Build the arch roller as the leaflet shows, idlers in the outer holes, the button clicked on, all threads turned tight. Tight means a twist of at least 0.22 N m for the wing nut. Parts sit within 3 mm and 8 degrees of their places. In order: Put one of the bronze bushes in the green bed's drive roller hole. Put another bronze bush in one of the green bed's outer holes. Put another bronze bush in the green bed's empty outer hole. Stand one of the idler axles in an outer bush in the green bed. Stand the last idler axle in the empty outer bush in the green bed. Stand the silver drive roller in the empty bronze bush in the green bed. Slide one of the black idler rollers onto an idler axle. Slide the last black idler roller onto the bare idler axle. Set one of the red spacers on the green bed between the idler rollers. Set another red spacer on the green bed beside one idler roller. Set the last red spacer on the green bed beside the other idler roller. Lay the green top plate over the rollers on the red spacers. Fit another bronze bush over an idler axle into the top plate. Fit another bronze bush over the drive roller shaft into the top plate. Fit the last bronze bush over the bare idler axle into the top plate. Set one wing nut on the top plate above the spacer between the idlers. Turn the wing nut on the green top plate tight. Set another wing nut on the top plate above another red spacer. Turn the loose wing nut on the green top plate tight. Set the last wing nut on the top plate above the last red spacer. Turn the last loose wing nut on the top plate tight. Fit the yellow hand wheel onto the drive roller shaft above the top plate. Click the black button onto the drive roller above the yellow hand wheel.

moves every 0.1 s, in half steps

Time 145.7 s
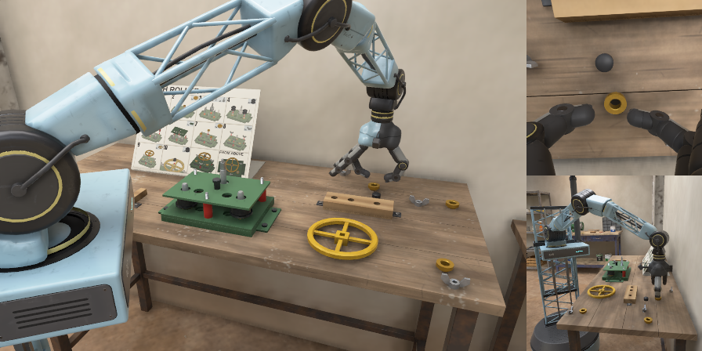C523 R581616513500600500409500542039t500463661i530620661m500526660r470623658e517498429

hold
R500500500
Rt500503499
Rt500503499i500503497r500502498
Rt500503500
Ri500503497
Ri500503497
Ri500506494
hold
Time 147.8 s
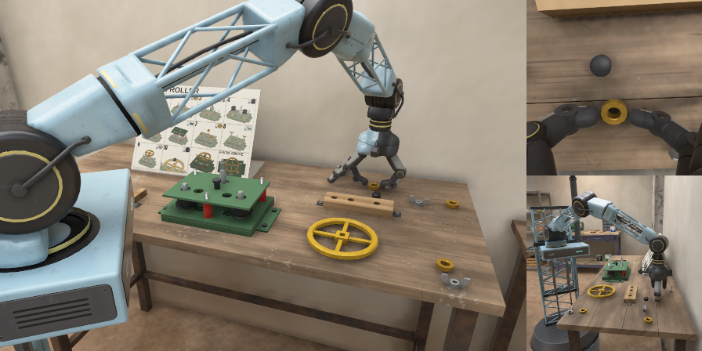C523 R580622513500600500409500542035t500470658i530623658m500528660r470623659e518500430

Rt500505500m500495500
hold
Rt500504500i500502498m500495500
Rm500495500
Rt500498500m500499500
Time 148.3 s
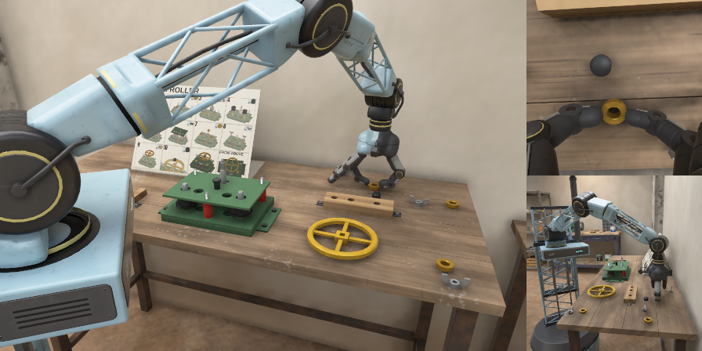C523 R580622513500600500409500542026t500474659i530622659m500523660r470622659e518500430

Rt500501498i500501499m500496498r500501499
Ri500499501r500499501
Rt500503498i500498502m500495498r500498502
Rt500504498i500497502r500497502
Ri500497503m500494498r500496503
Rt500505498i500496503m500493498r500496503
Ri500493505m500492497r500493505
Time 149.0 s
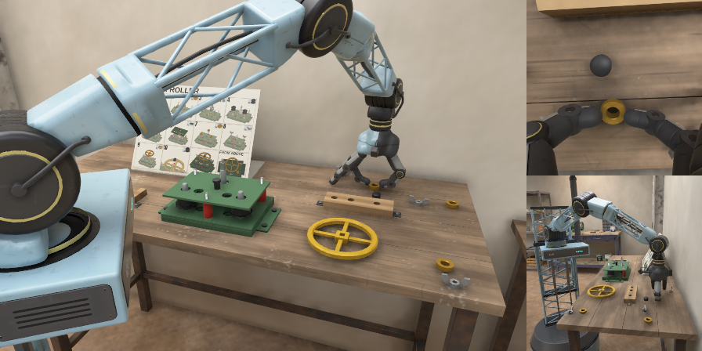C523 R580622513500600500409500542025t500473658i530617664m500522660r470616664e518500430

R500498500t500506498r500492506
R500494500t500507497i500493505m500491496r500492505
R500490500i500493504m500490496r500493504
R500488500t500508497i500493504m500489495r500495503
R498484499i500494504m500488495r500493504
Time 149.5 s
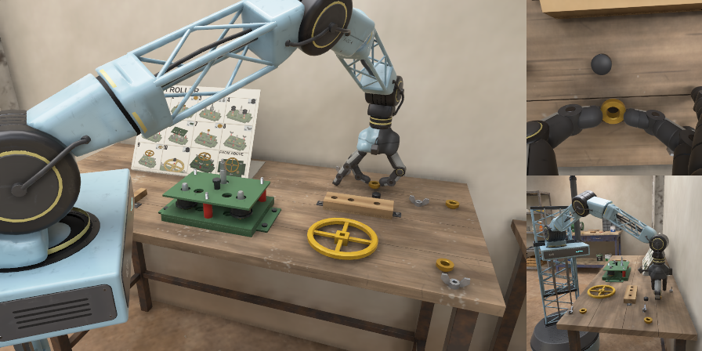C523 R580620513500600500409500542025t500474658i530606671m500522660r470606671e518500429

R494474499t500508496i500492504r500492504
R482458494
R465444489i500496502r500494503
R440436484i500495502r500495502
R414436478
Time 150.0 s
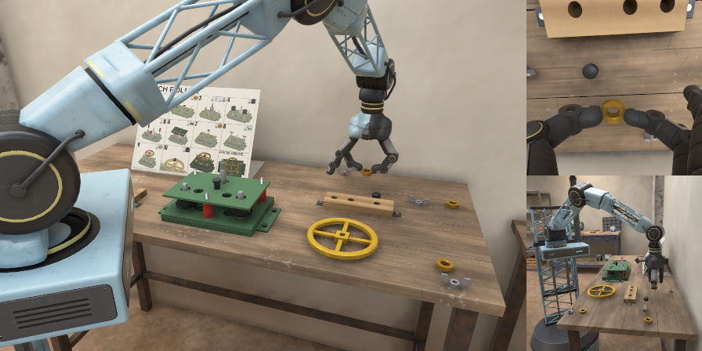C523 R571607510501600501409500542025t500474658i530597675m500522660r470596676e513487426

R392440474
R381446470
R375452469
R372456470
R371458471
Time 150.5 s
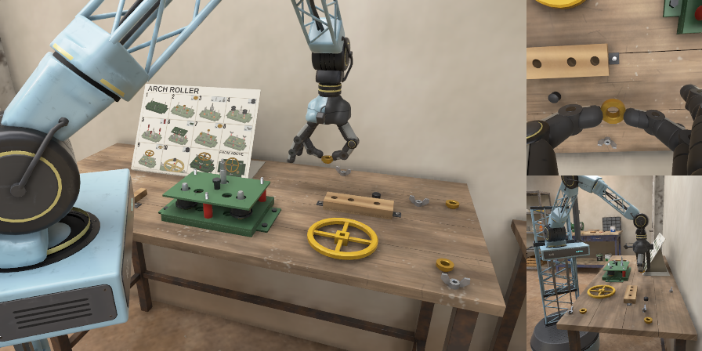C523 R539594502501600501410501543025t500474658i530595676m500522660r470594676e497461417

R371462471498498503500
R372464470
R369466470
R369468470499500502500
R369470470
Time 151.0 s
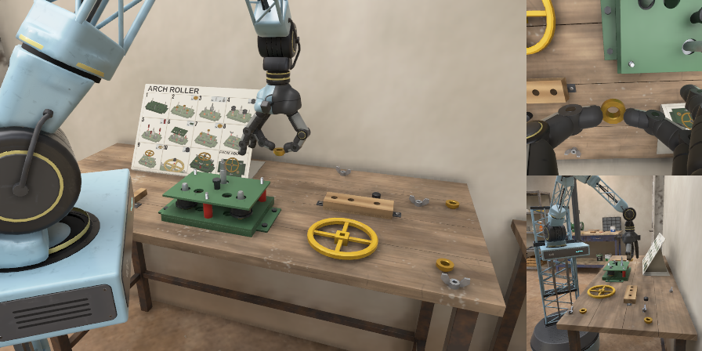C523 R505585494501600500409501542025t500474658i530595676m500522660r470594676e478443410

R367474469
R367480467
R367486467
R368492465
R369502466
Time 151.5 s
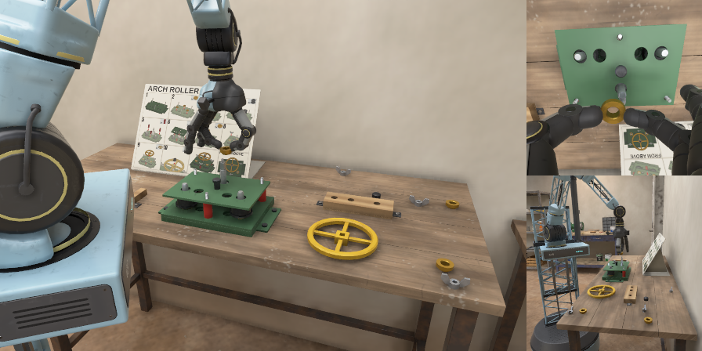C523 R470581485501600500409501542025t500474658i530595676m500522660r470594676e458432404

R374516466
R393530470
R415542476
R442546485
R467546493
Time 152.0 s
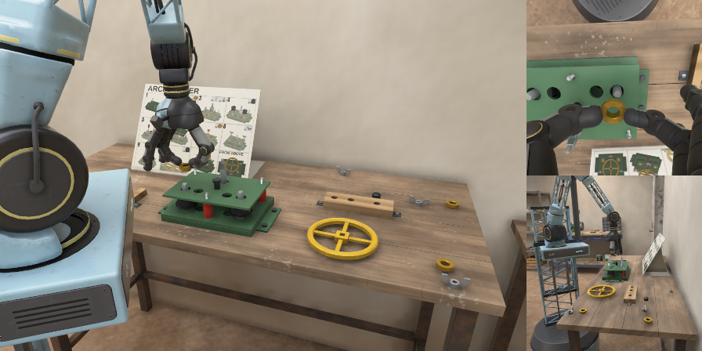C523 R447591478501600500409501542025t500474658i530595676m500522660r470594676e449430406

R486536496
R497524498
R499512497
hold
R500500500
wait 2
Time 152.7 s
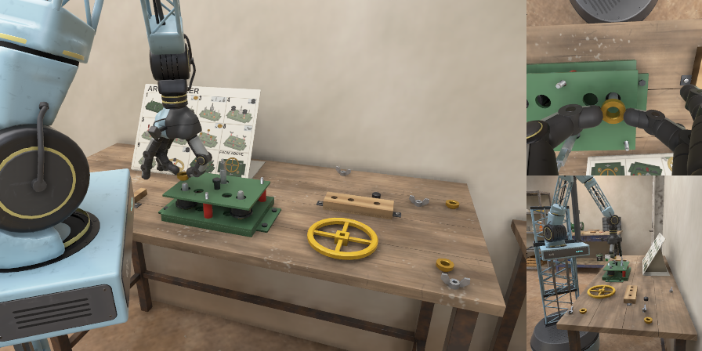C523 R446596478500600500409500542025t500474658i530595676m500522660r470594676e451432411

R502510501502500501500
R503518502503500502500
R503520499
R500514500
R498516499
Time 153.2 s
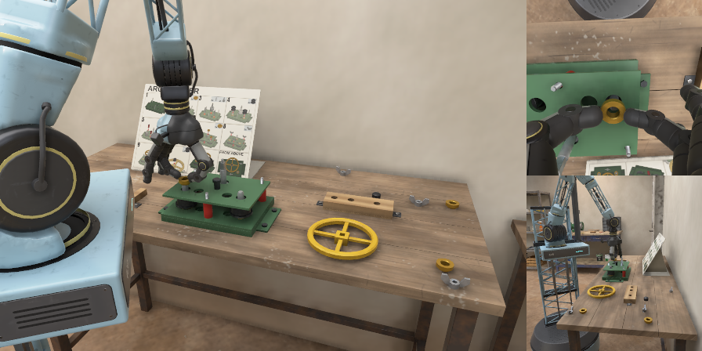C523 R447599478499600501409499542025t500474658i530595676m500522660r470594676e453434413

R500520500
R502518501
R502514501
R500512500
R498510499
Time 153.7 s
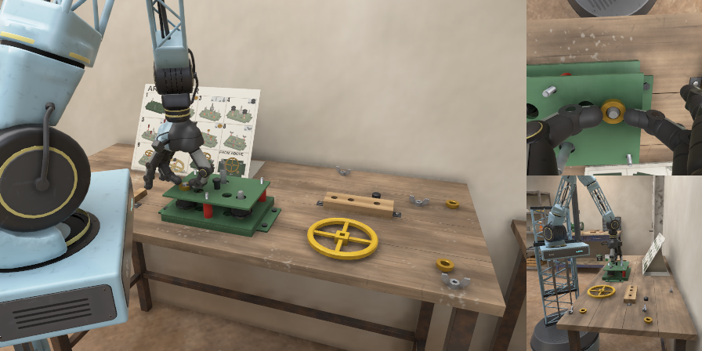C523 R447604478499600501409499542025t500474658i530595676m500522660r470594676e455436417

R500506500
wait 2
Rt500506497m500490495
Rt500502499m500496499
Rt500499500m500501500
hold
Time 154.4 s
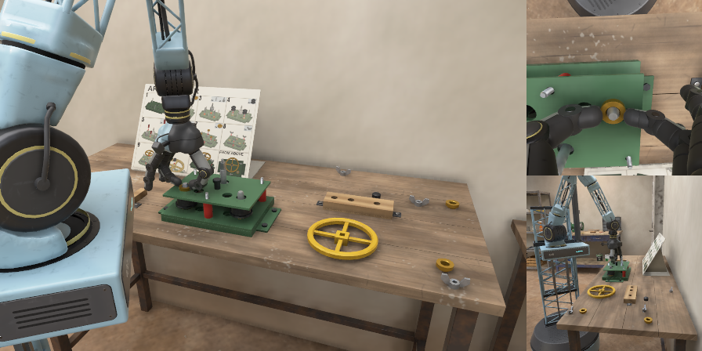C523 R447604478499600501409499542026t500473658i530595676m500522660r470594676e455436418

Rt500499500m500502500
Rt500498500
Rt500496500m500504500
Rt500495500i500510495m500505500r500510495
Rt500497500i500519489r500517491
Rt500499500i500520488r500517491
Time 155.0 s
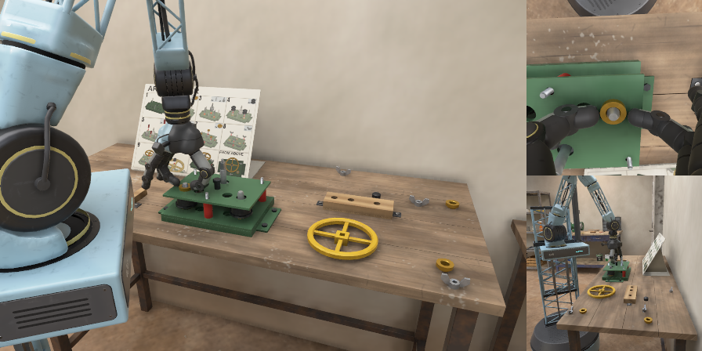C523 R447605478499600501409499542035t500469658i530607670m500527660r470606670e455436418

Ri500519487r500519487
Ri500513491r500514490
R500496500i500509493r500511491
R500480500r500506495
R501460498
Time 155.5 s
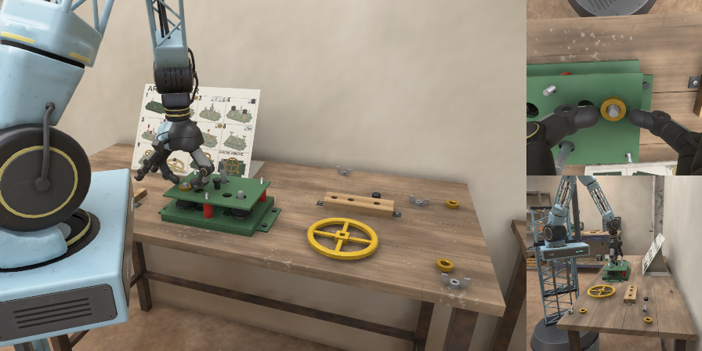C523 R447602479499600501409499542036t500469658i530624658m500528660r470623658e454435417

R510438499500502500500
R526422499501506498500
R560422500503516499500
R592434500503526499500
R619458502504532498500
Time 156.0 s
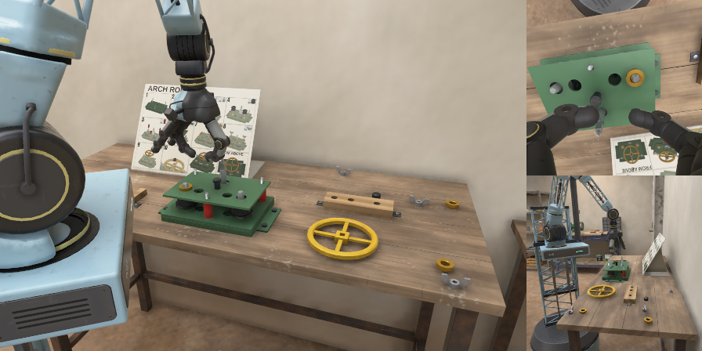C523 R462584479501600503416499554036t500469658i530624657m500528660r470624657e450428401

R631482502504536498500
R633502501505538496500
R635514502503540495500
R632520503504542493500
R632524503504546493500
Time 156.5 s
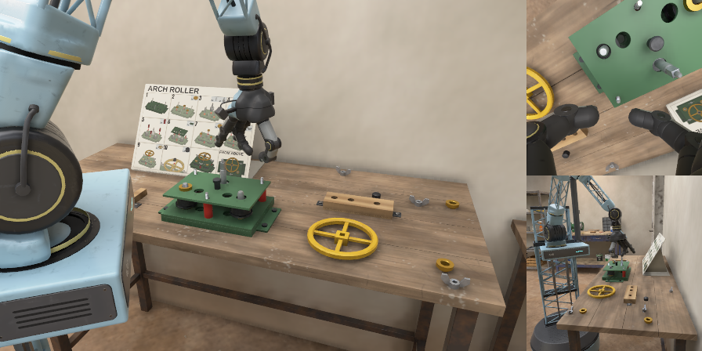C523 R497586480505600506441498581036t500469658i530624657m500528660r470624657e461432401

R631526502505548491500
R631526502503548490500
R630526504502548489500
R631526505502548489500
R631528505502550489500
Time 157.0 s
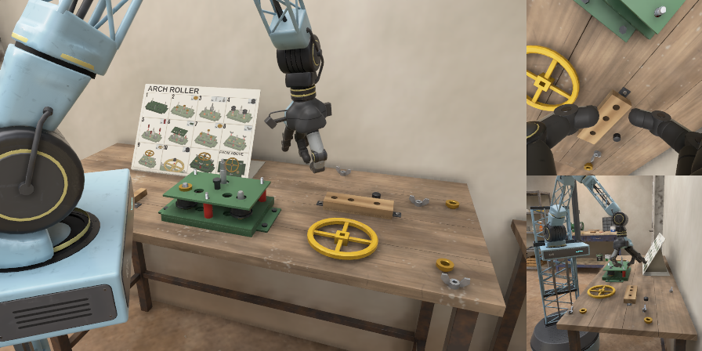C523 R532593480514599503482500598036t500469658i530624657m500528660r470624657e473441410

R631528505502550489500
R630526506501550491500
R630526506501550491500
R630526506499548490500
R630526506497546489500
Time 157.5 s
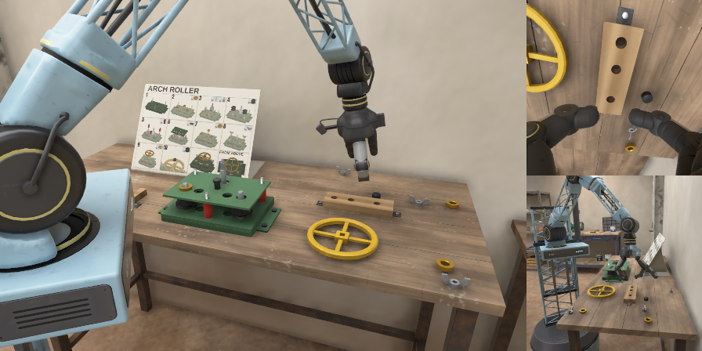C523 R567599481520598494527500596036t500469658i530624657m500528660r470624657e487455423

R632528507497546489500
R630528506498544492500
R626526506498540492500
R622526506498536492500
R613526505498532492500
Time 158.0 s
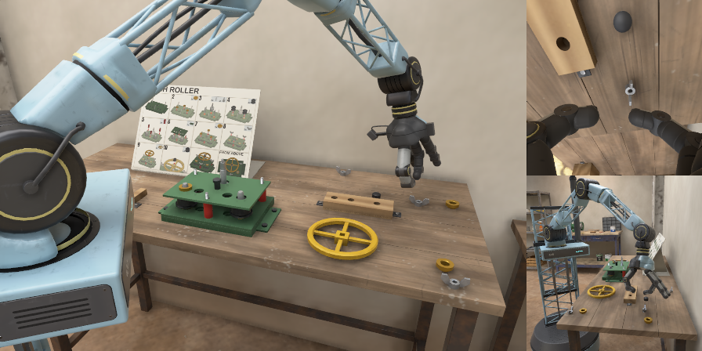C523 R597605482521597484558501581036t500469658i530624657m500528660r470624657e502479435

R605526506497528494500
R595524507497524494500
R585524505499520495500
R572524503498516496500
R555524502499512497500
